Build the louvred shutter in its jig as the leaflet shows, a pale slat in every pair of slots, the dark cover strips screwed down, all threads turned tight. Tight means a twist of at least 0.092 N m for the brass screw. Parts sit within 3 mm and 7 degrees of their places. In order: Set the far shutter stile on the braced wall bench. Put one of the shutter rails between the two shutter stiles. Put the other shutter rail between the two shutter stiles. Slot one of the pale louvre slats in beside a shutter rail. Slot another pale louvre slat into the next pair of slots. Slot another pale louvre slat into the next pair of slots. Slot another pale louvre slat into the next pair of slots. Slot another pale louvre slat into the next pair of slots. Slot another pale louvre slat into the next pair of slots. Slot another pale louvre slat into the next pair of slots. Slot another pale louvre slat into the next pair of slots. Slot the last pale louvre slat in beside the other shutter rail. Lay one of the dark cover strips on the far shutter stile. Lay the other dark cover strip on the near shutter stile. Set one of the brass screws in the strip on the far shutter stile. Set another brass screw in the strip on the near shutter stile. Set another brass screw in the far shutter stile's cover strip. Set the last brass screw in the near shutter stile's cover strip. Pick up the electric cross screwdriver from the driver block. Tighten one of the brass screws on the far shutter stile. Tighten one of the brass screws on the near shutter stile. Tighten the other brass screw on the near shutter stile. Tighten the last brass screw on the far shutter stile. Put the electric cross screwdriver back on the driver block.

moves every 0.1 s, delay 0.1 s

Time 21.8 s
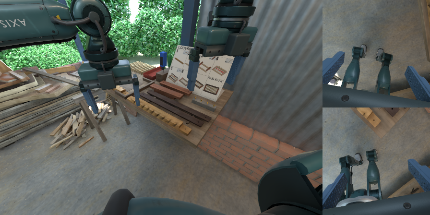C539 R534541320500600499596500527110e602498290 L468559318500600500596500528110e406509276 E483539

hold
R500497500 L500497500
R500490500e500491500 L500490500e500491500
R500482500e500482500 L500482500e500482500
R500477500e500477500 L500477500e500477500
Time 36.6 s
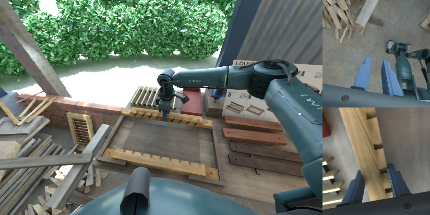C543 R507614350500600500480500402040e572541318 L397578271500600499599500514020e367546206 E491543

R504506499
R502507500
R501506499
R501504499
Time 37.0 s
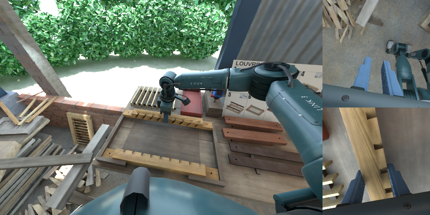C543 R508617350499600500480500402040e573543317 L397578271500600499599500514020e367546206 E491543

R501505499
R501508500500500499500
R500510501
R499510501500500499500
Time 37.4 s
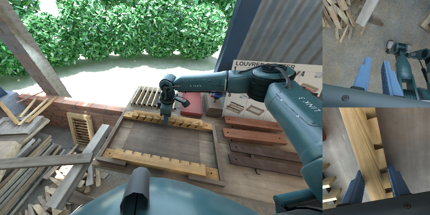C543 R509620350500600500480500402040e573544317 L397578271500600499599500514020e367546206 E491543

R500507502
R500504502
hold
hold
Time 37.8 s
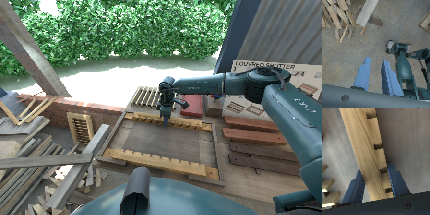C543 R509623351501600500480500402040e571546318 L397578271500600499599500514020e367546206 E491543

hold
R500499500
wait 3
R500500501500500500513
hold
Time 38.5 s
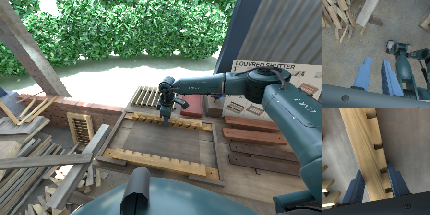C543 R509622350501600500480500402040e571545318 L397578271500600499599500514020e367546206 E491543

hold
hold
R500498499
R500491500
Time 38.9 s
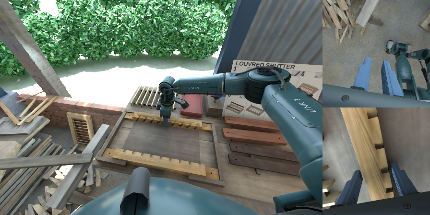C543 R509622351501600500480500402053e571546318 L397578271500600499599500514020e367546206 E491543

R501480501
R503468500
R511467497
R527478493
